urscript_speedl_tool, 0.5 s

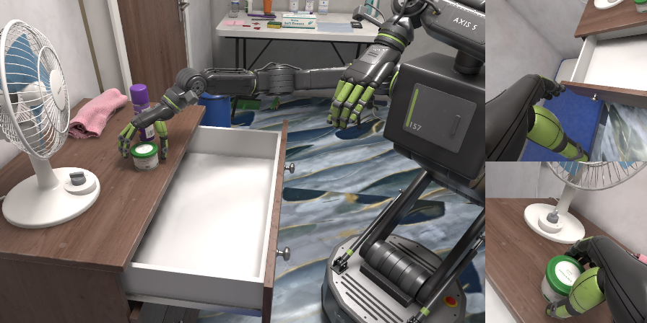R -256 530 797, -15 93 -33, -93 -25 -29, 81, tips 15 -1 125, 21 95 125, 4 97 125, -12 96 122, -27 95 107. L 228 352 688, 0 100 0, 80 0 60, 96, tips 15 12 123, 21 -106 124, 4 -106 125, -13 -107 122, -28 -104 102. Camera 1445, 0 57 82, 100 0 0

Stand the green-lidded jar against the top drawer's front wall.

speedl(in_tool([-0.002, -0.003, 0.006, 0.00, 0.00, 0.00]), a=5) # right
rq_move(57) # right
set_thumb([0.000, 0.006, -0.001]) # right
set_index([0.000, -0.011, 0.001]) # right
set_middle([0.000, -0.011, 0.000]) # right
set_ring([0.000, -0.010, 0.000]) # right
set_little([0.000, -0.008, 0.004]) # right
speedl(in_tool([0.000, 0.000, 0.000, 0.00, 0.00, 0.00]), a=5) # left
rq_move(0) # left
set_thumb([0.000, 0.000, 0.000]) # left
set_index([0.000, 0.000, 0.000]) # left
set_middle([0.000, 0.000, 0.000]) # left
set_ring([0.000, 0.000, 0.000]) # left
set_little([0.000, 0.000, 0.000]) # left
